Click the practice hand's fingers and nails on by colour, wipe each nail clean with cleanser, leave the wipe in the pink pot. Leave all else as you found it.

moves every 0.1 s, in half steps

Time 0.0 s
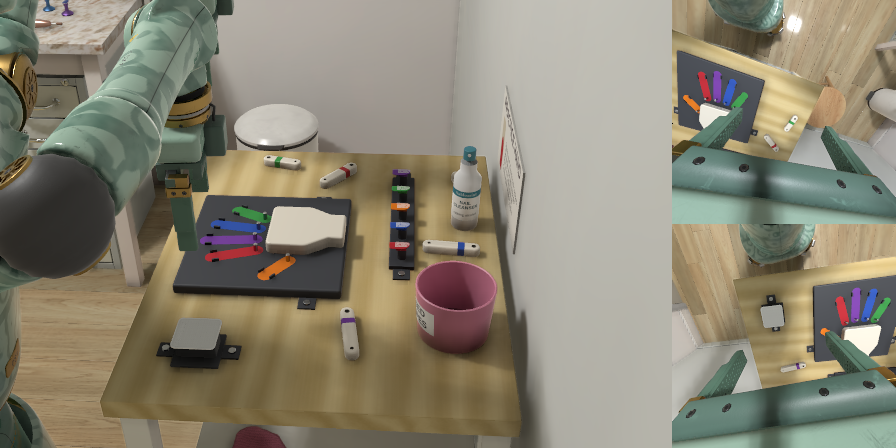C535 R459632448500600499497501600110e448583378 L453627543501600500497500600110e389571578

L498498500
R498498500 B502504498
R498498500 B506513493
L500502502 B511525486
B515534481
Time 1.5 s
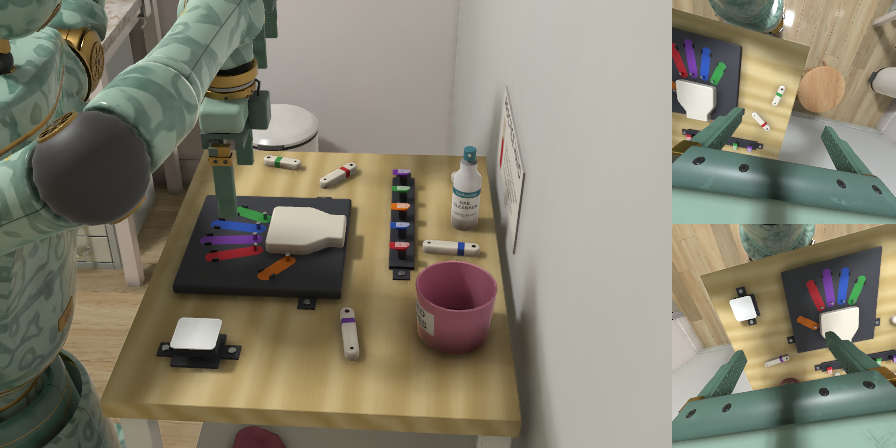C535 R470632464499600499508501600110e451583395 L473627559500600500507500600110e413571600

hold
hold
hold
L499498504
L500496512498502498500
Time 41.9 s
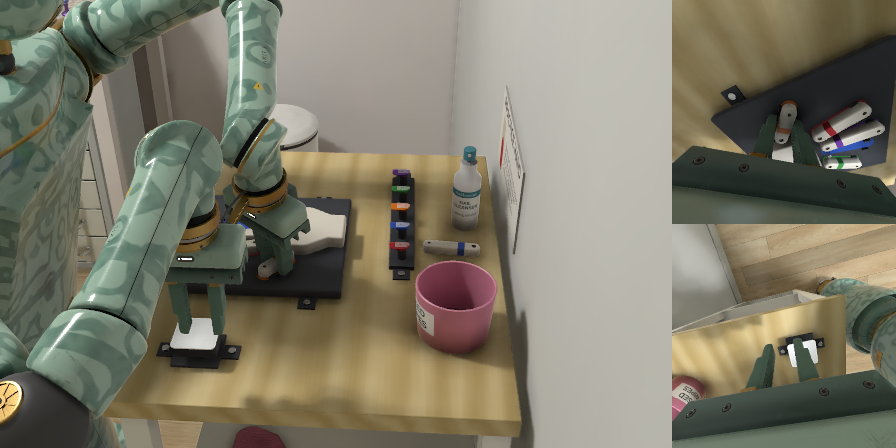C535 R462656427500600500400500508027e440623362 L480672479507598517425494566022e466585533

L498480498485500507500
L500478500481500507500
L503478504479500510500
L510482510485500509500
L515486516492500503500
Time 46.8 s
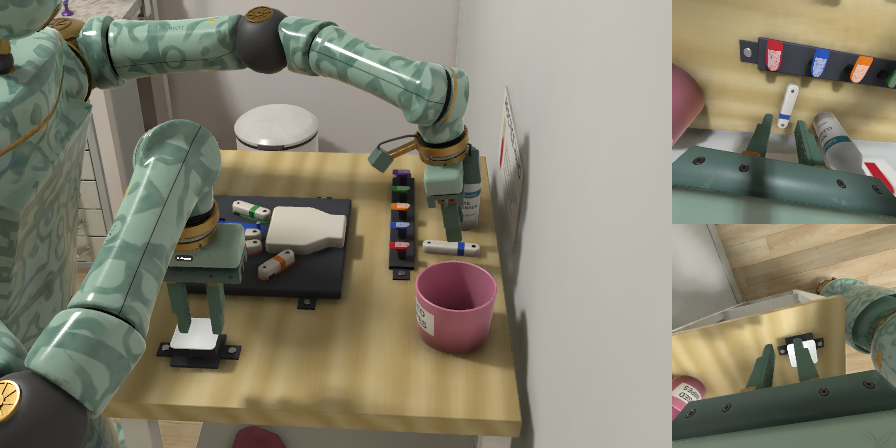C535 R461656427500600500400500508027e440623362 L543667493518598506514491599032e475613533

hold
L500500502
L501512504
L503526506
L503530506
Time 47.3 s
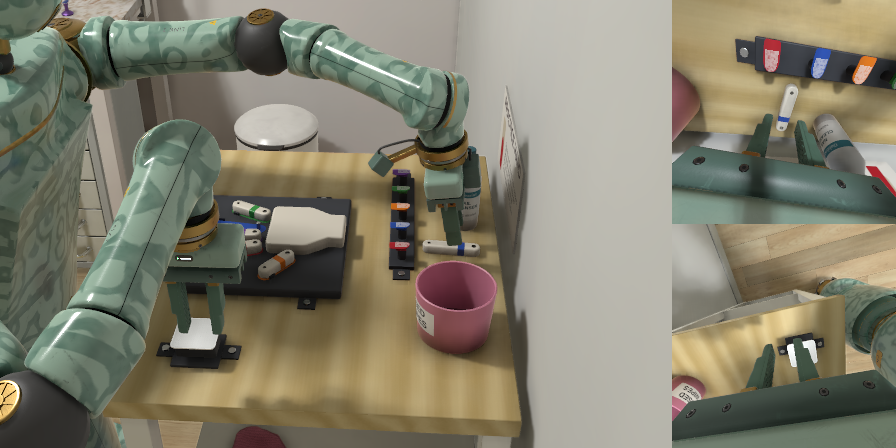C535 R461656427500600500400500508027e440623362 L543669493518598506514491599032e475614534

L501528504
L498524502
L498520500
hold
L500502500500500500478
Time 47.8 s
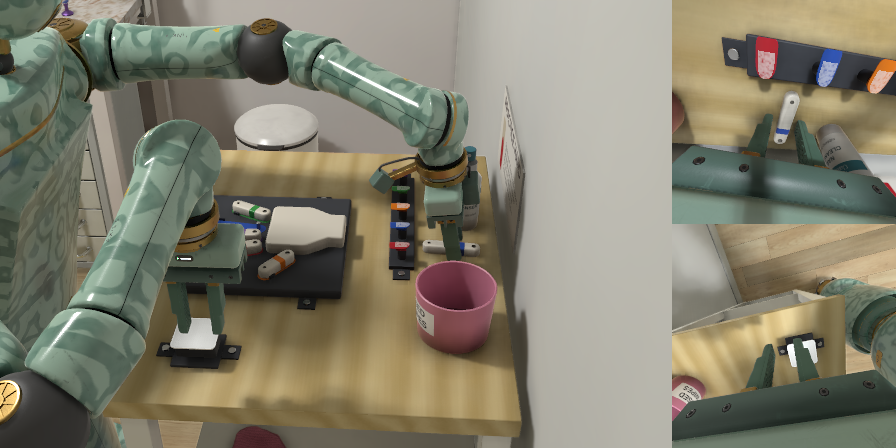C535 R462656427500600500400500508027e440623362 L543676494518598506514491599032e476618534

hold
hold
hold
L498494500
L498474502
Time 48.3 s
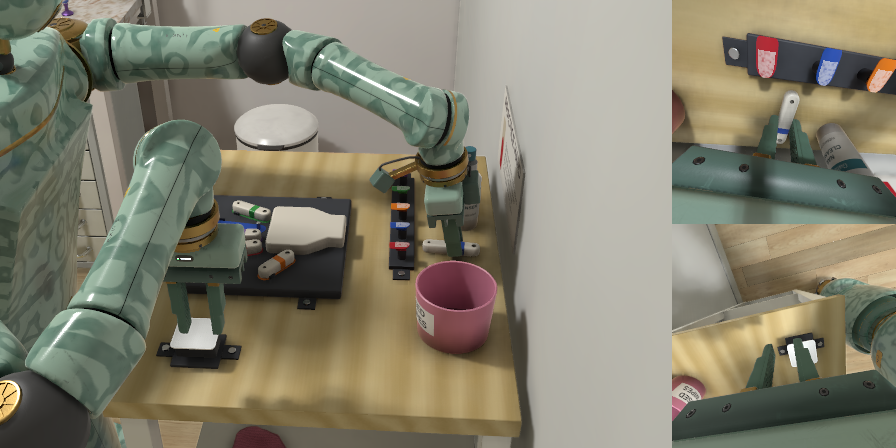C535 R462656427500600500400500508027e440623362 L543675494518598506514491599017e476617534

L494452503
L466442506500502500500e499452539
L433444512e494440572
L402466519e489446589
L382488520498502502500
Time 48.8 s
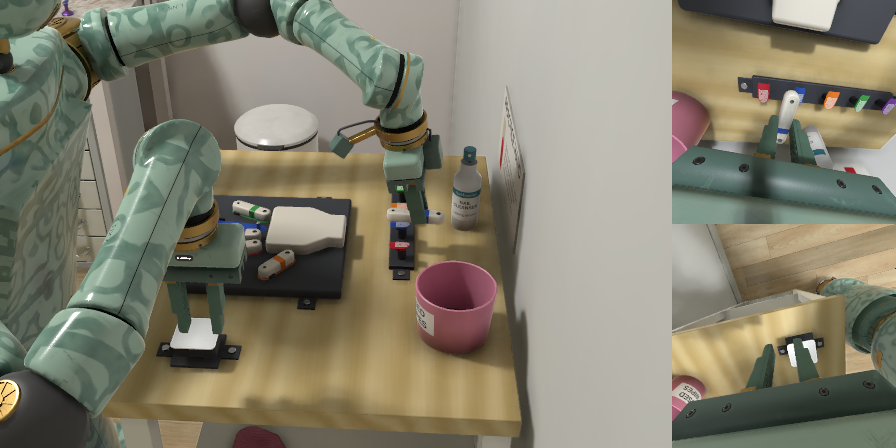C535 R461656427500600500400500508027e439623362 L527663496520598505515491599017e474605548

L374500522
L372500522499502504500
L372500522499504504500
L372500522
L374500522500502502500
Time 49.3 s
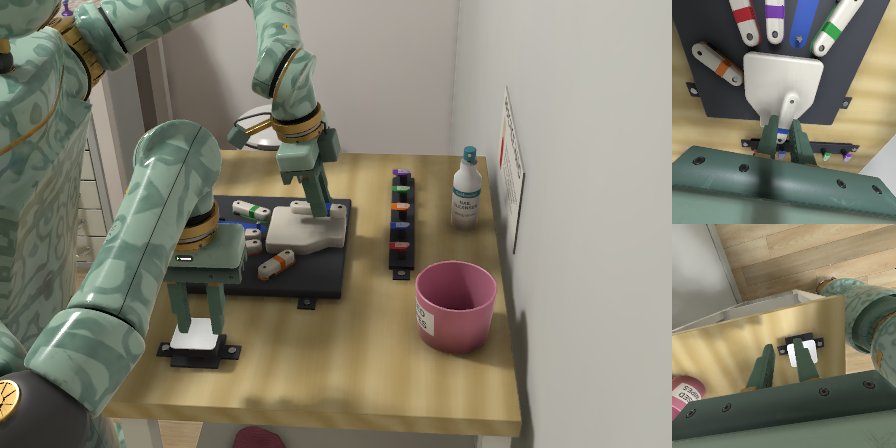C535 R461656427500600500400500508027e439623362 L493663501520598503518493598017e468596567

L376502522500502502500
L384504520498502502500
L398508518
L429514512501502504500
L461520507
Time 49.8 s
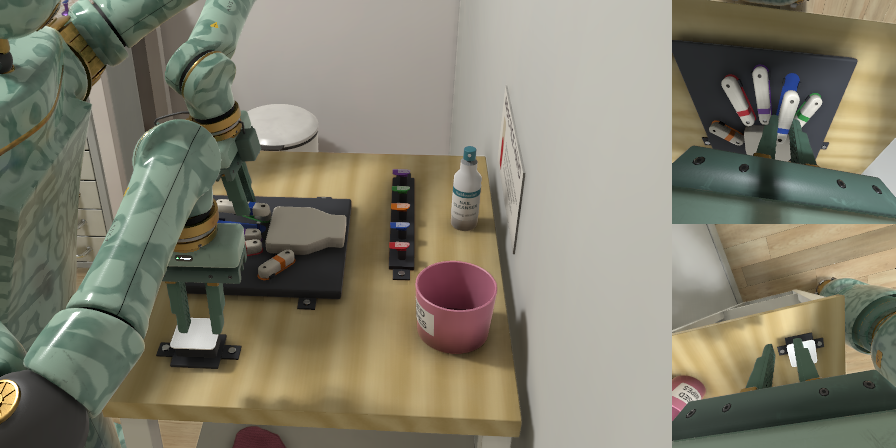C535 R461656427500600500400500508027e440623362 L467665504519598503520494598017e463590571

L482514503
L492504501
hold
hold
L500504502
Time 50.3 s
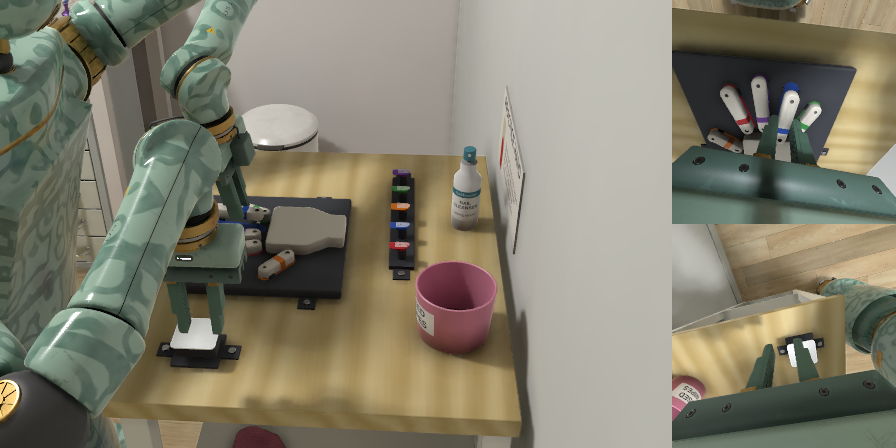C535 R461656427500600500400500508027e440623362 L466667504518598503520494598017e464590571

L500510502
L500510502
L500508500
L498510500
L498512500
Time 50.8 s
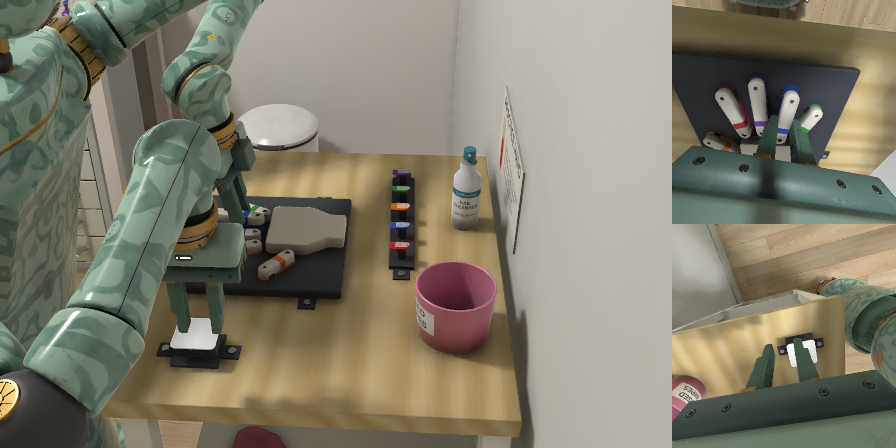C535 R461655427500600500400500508027e440623362 L466669505519598503520493598017e464592571

L498518500
L500522500498500502500
L500510500
L500504500500500500510
L500504500500500500505
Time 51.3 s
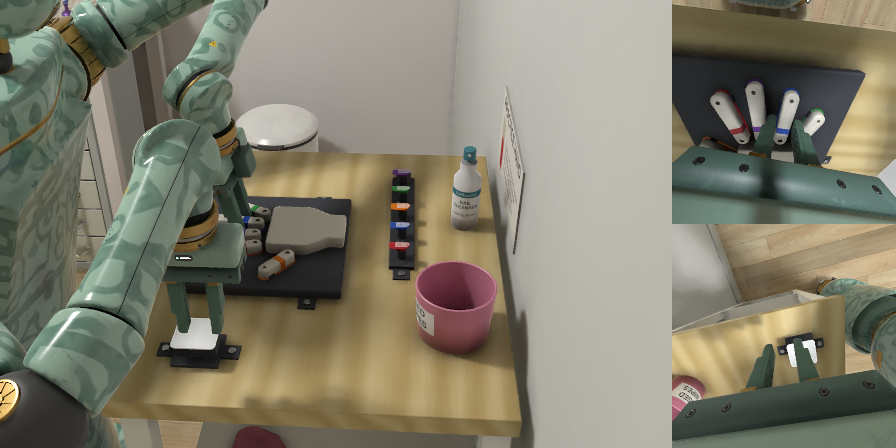C535 R461656427500600500400500508027e440623362 L466672505518598503520494598026e465594570

hold
hold
L498498498500500502500
L498490498499500508500
L500482500498500514500
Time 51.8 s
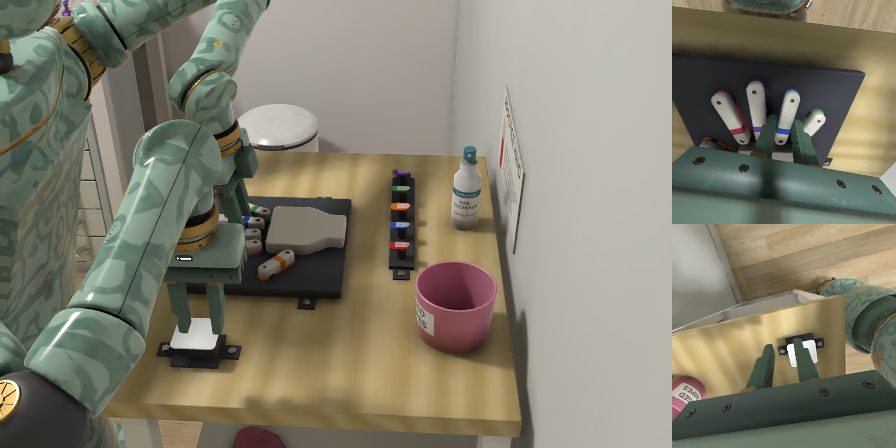C535 R461656427500600500400500508027e440623362 L466671505514599502520495598022e465594571

L502474500498500521500
L506474497498500523500
L519482495498500514500
L527490493499500506500
L518494497
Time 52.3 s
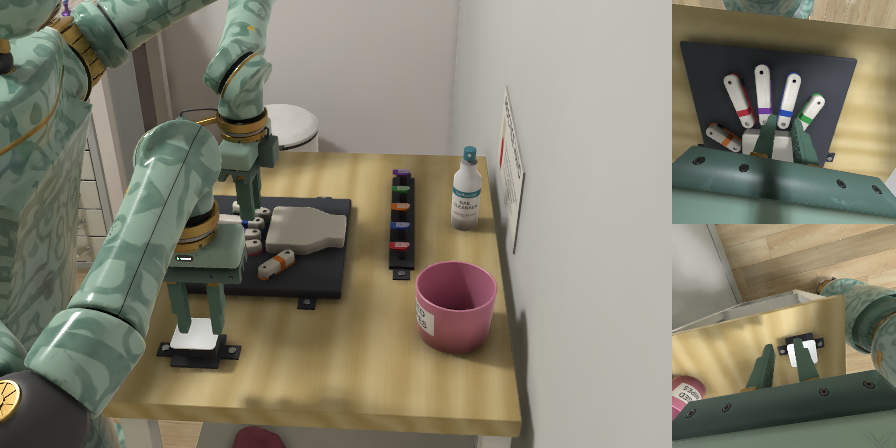C535 R462656427500600500400500508027e440623362 L470666504500600500520500598022e464595574

hold
hold
L498500500500500500478
hold
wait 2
L500500498
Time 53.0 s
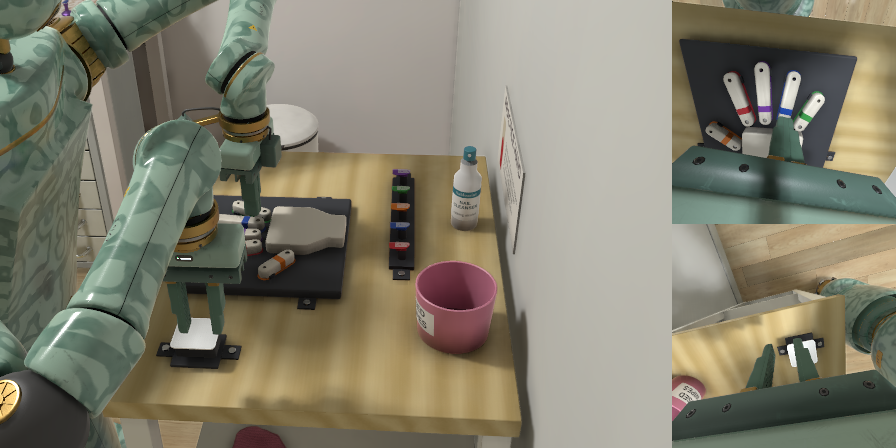C535 R461656427500600500400500508027e440623362 L470666504500600500520500598000e464595574

L500510498
L498518500
L498520500
L498518500
L500514500
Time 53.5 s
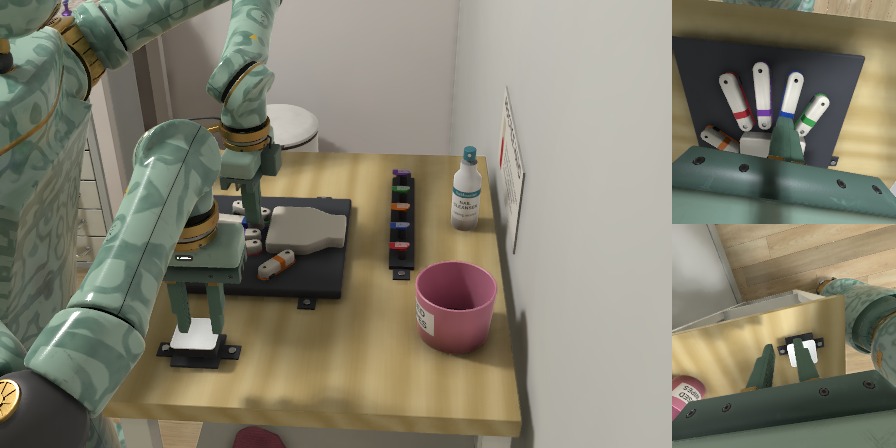C535 R461656427500600500400500508027e440623362 L471670503500600500520500598000e465597573

L500520500
L500524502
L498526502
L498530502
hold
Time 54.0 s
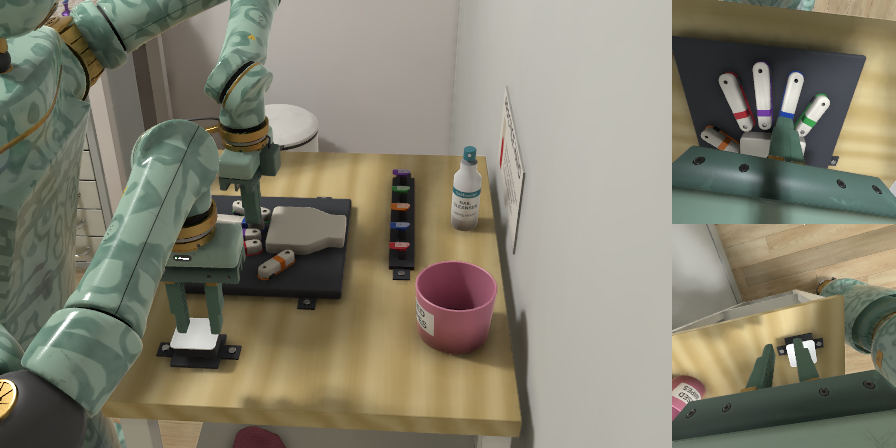C535 R461656427500600500400500508027e439623362 L471670503501600500520500598000e466597573

L498532502
L498532502
hold
L498534502
hold
L502502500500500500510
L502502500500500500505
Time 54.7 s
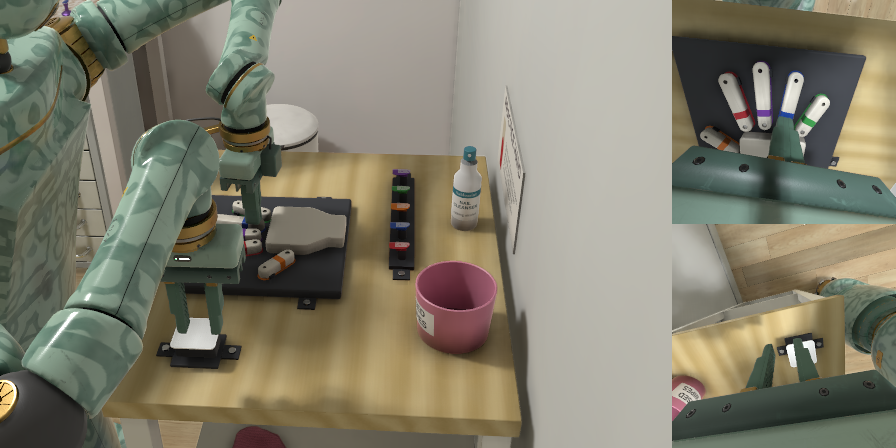C535 R461656427500600500400500508027e440623362 L471670503501600500520500598007e466597573

R500498500
hold
hold
L498500502
L498498502
L500484502500502502500
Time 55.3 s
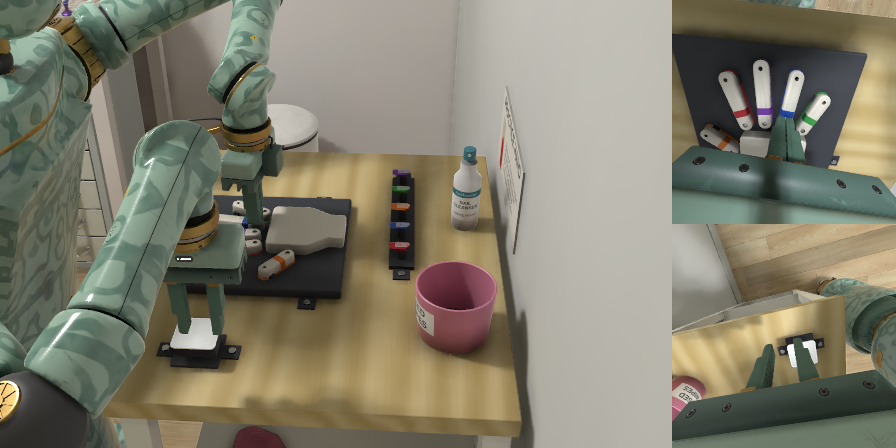C535 R462656427500600500400500508027e439623362 L471670503501600500520500598000e465597573

L502462502500504502500
L521462506502534502500
L547480516502574502500
L565496521500596502500
L571500524498606500500
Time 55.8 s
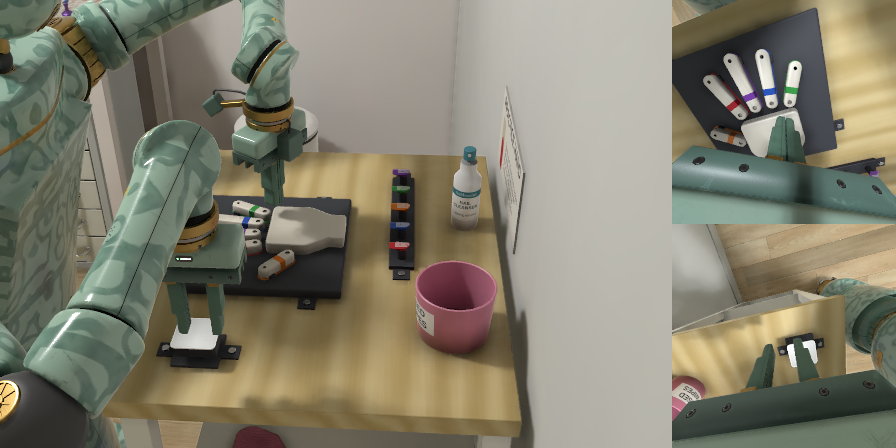C535 R462656427500600500400500508027e439623362 L480663507499600500563501578000e465600576

L573500524500610498500
L573500524500610498500
L573500524500610500500
L573500526500610500500
L573500524500610498500
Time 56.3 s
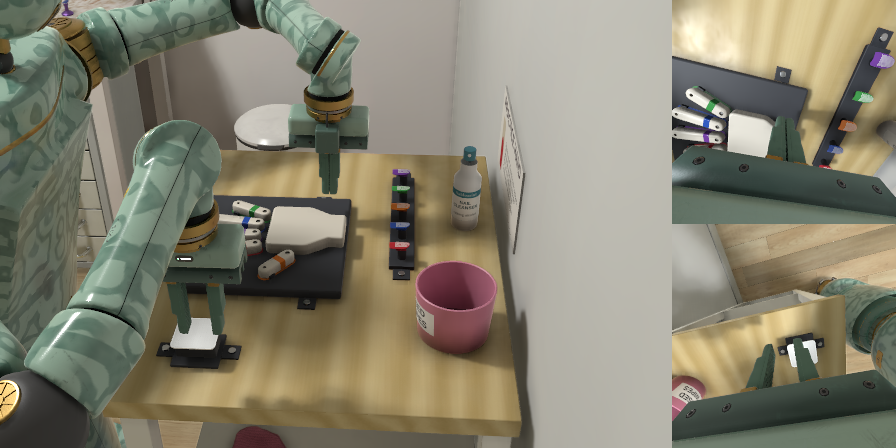C535 R462656427500600500400500508027e439623362 L500664515498600500599502483000e467614578

L573500524500610498528
L573500524502610498500
L573500524499610496500
L569500523500604498500
L563500522502592498500e512536463
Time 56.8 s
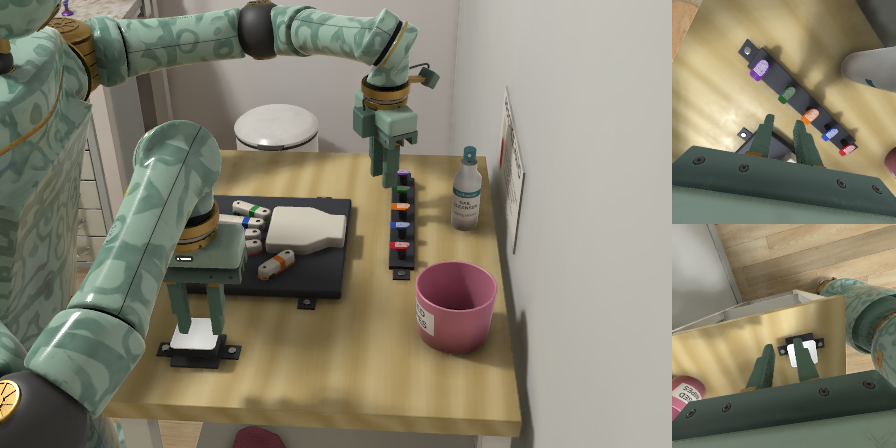C535 R462656427500600500400500508027e439623362 L520664523498600500535500406028e470625572

L547498514500572498500
L532498509500550498500
L517498505501528496500
hold
hold
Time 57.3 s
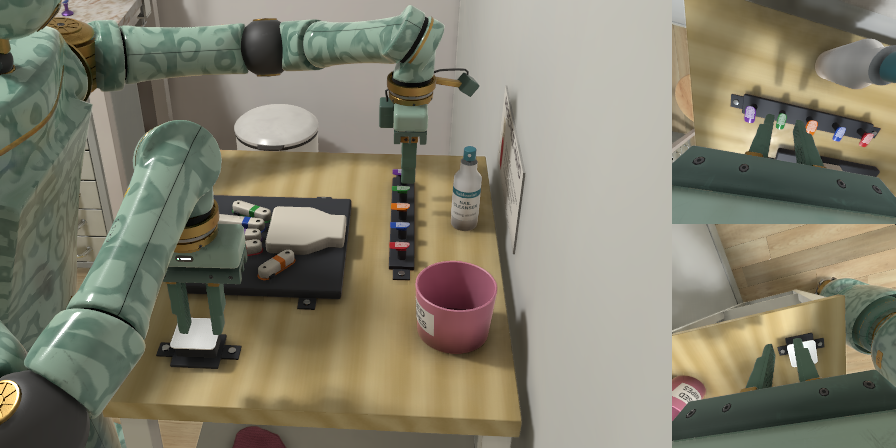C535 R462656427500600500400500508027e439623362 L528664526499600500494500400028e472629566

L500498500
hold
L500510500
L499526504
L499532504498500500500
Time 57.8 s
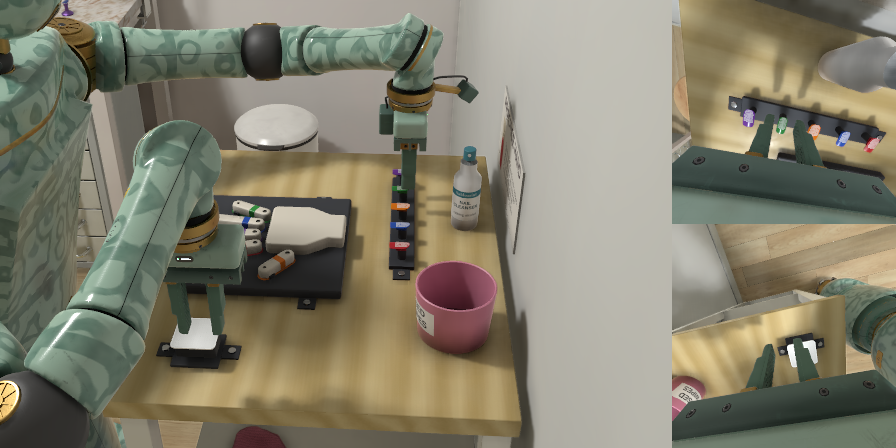C535 R462656427500600500400500508027e439623362 L528668526500600500495500400028e472631567

L498528502
L498516500
L498506500
hold
hold
L500498500500500500481
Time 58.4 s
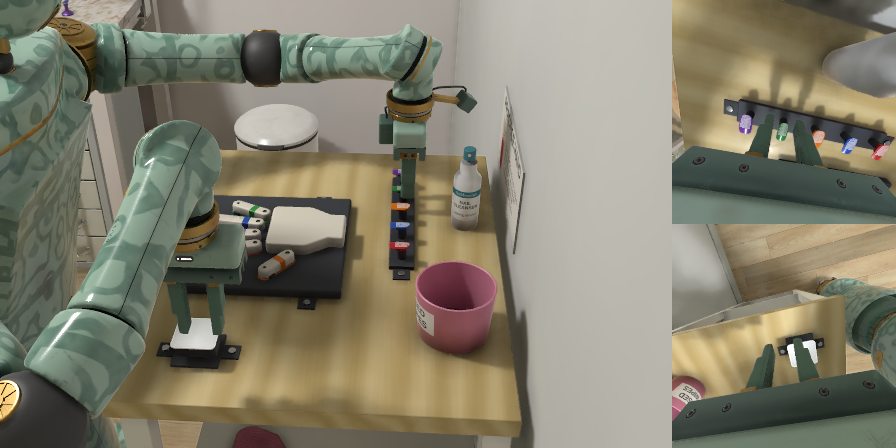C535 R462656427500600500400500508027e439623362 L528672526500600500495500400028e471634567

hold
hold
hold
hold
L498488500500500498496
L498472500
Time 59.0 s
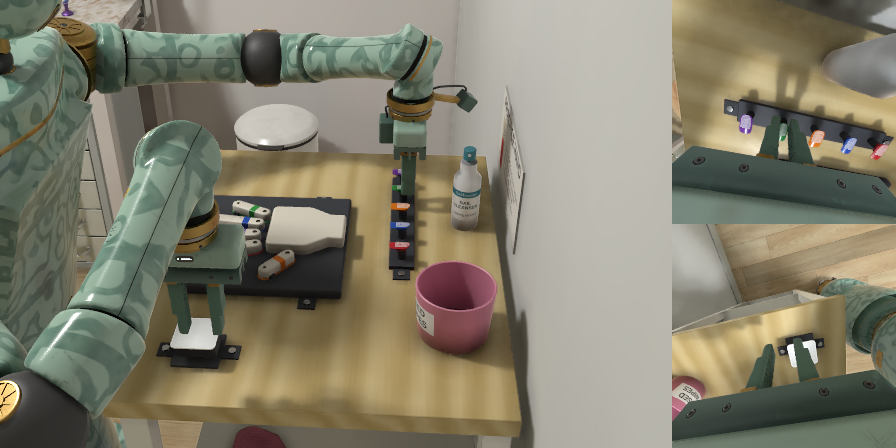C535 R462656427500600500400500508027e439623362 L528671526500600500495500400013e471634567

L479462498
L452464494500502502500
L421474491500506502500
L392488486500510502500
L375498483500510502500
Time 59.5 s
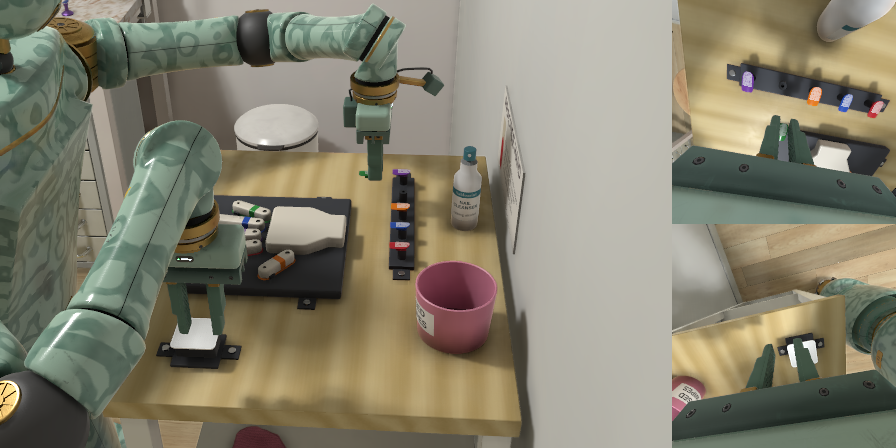C535 R462656427500600500400500508027e439623362 L512663523501600500490500400013e468628577

L371500484500510502500
L371500484501510504500
L373500483501510504500
L380502484498508502500e490494514
L392502486498508502500e495496507
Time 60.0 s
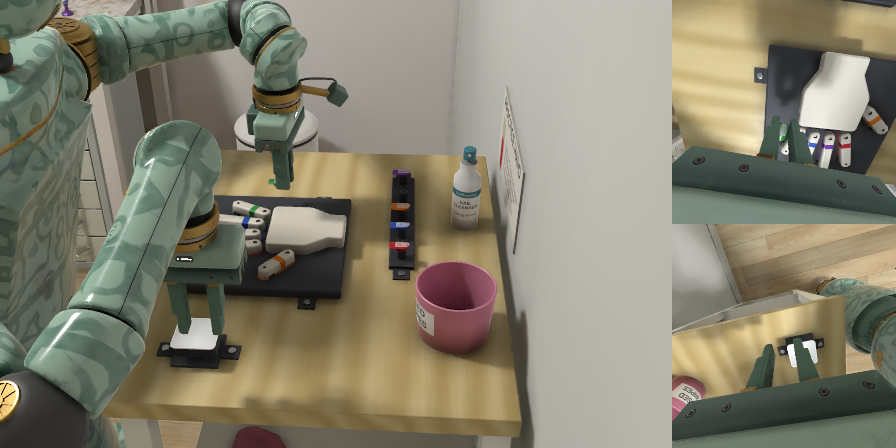C535 R462656427500600500400500508027e439623362 L478663518501600500482500402013e463625586

L415504490e500494500
L442506492500504502500
L469504495
L487500498500502502500
hold
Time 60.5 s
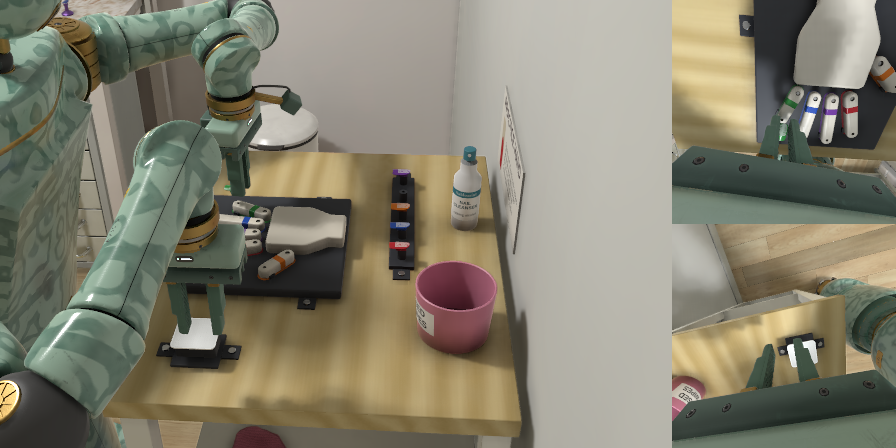C535 R462656427500600500400500508027e439623362 L465664515500600500478500402013e463624585

L500500500
hold
hold
L502510502
L502518502
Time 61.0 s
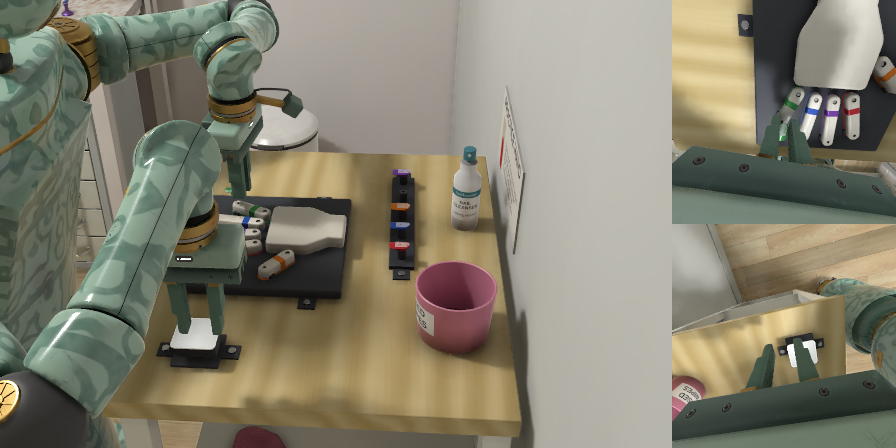C535 R461656427500600500400500508027e439623362 L465666516500600500478500402013e463625586

L498516502
L496512501500502498500
L496508501500506498500
L498504500500510500500
L500502498500520500500
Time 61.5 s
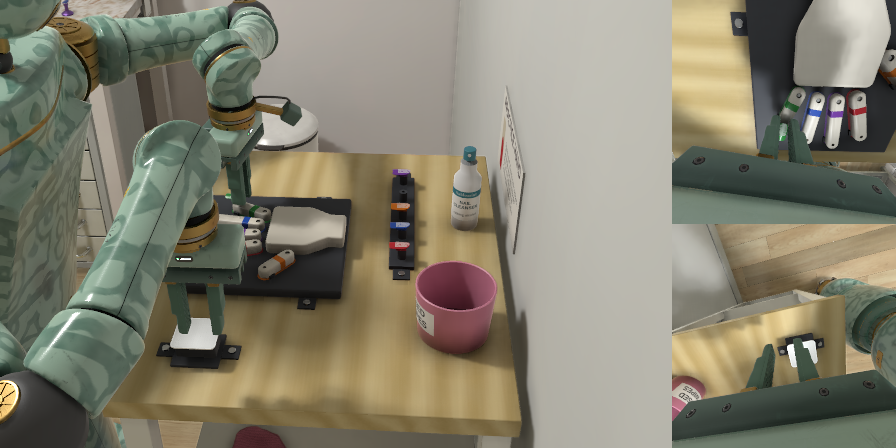C535 R461656427500600500400500508027e439623362 L465668516501600500472500404013e463628586

L500502498500526500500
L500502500500518500500
hold
hold
L500502500500512500500
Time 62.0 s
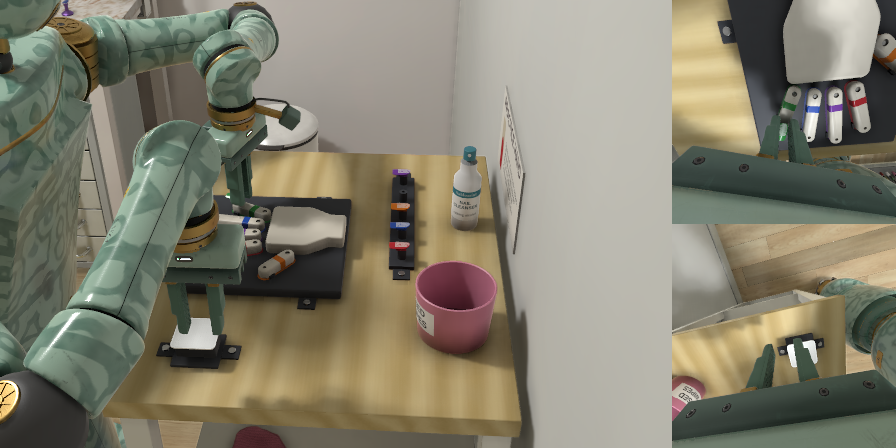C535 R461656427500600500400500508027e439623362 L465668515500600500460500408013e463629586

L500504498500522500500
L500508498500516500500
L500510498
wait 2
L500502500
L500500500500500500510
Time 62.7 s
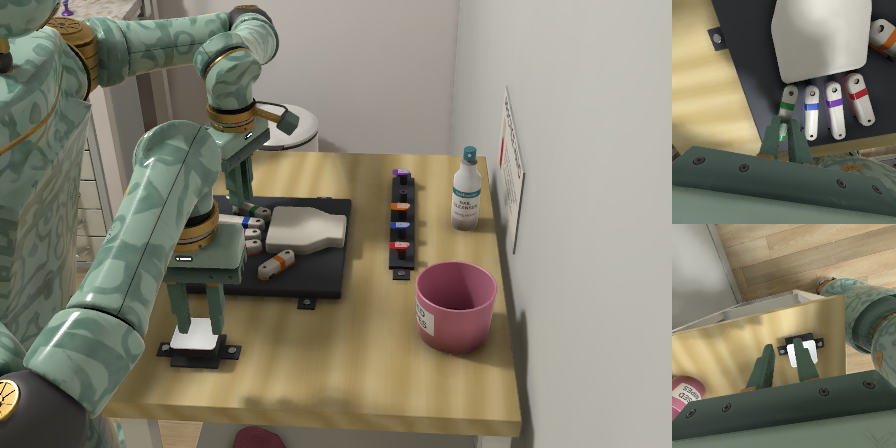C535 R461656427500600500400500508027e439623362 L465669515500600500452500412013e463631585

L500498500500500500508
hold
hold
L498498500
L498490500
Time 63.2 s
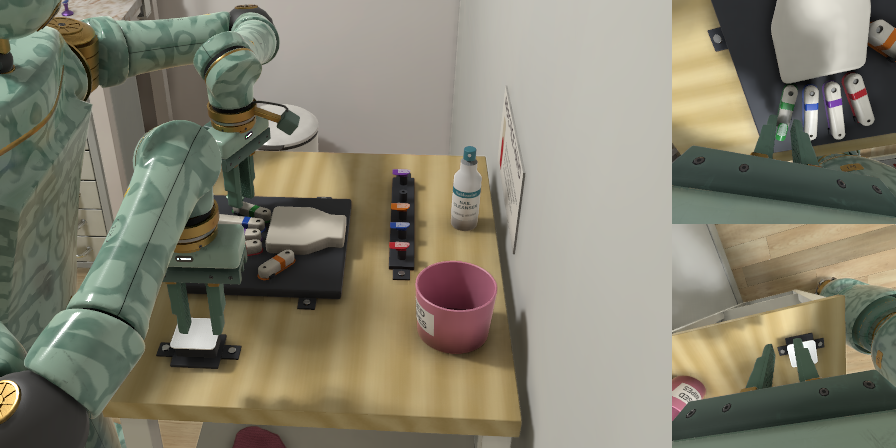C535 R462656427500600500400500508027e439623362 L465669515500600500452500412021e463630585

L496480503
L493480505
L491486506
L494494503
hold
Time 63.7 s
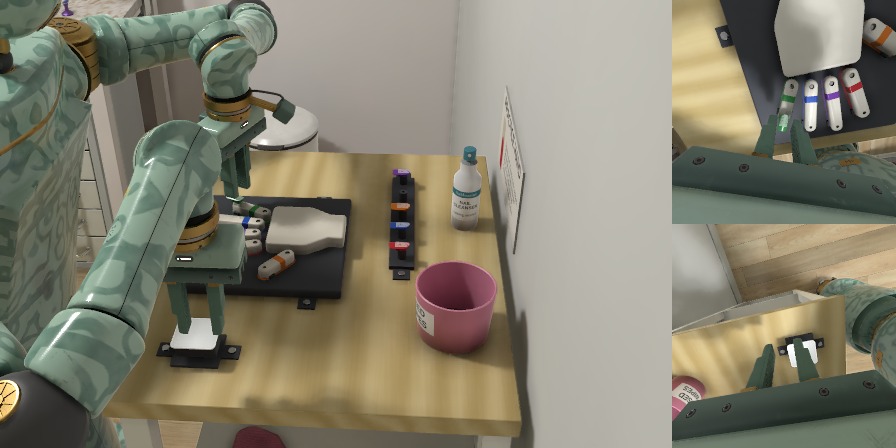C535 R462656427500600500400500508027e439623362 L463665516500600500452500412021e463627586

L498498500500500500479
hold
hold
hold
L500502500
L500508500
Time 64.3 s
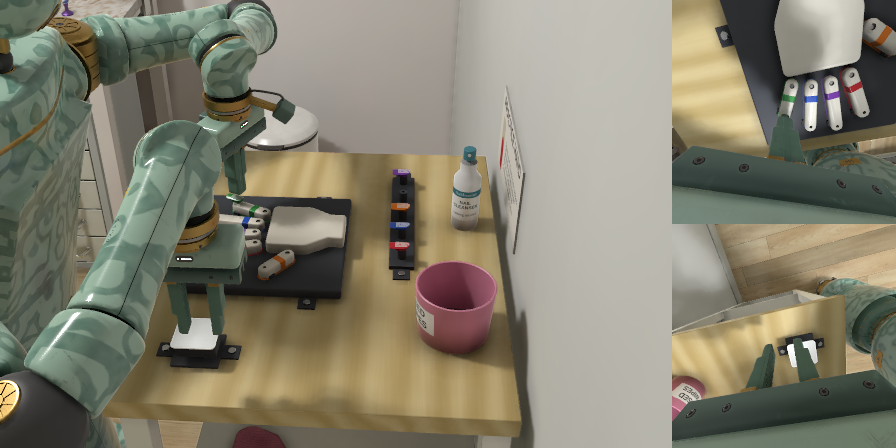C535 R462656427500600500400500508027e439623362 L463665516500600500452500412000e463627586

L498514500
L498516500
L498516500
L500516500
L500520500
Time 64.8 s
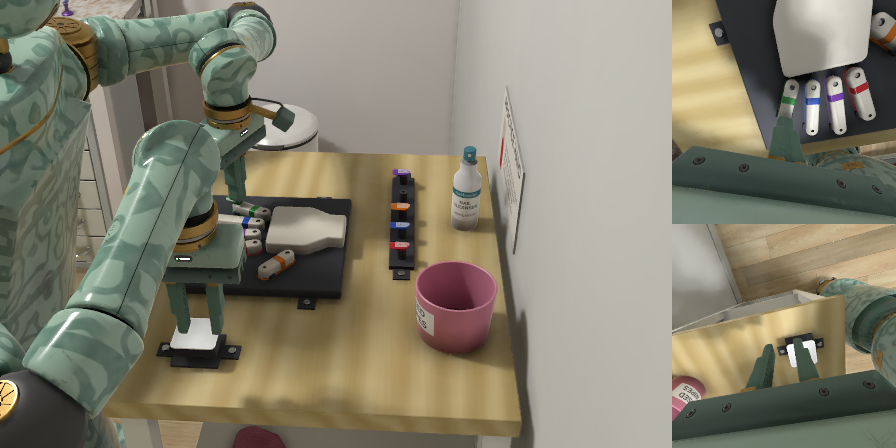C535 R461656427500600500400500508027e439623362 L463668516500600500452500412000e462630586

L500520500
L500522500
L500524500
L500526500
L500528500
L500530500
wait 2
L500506500e500512498
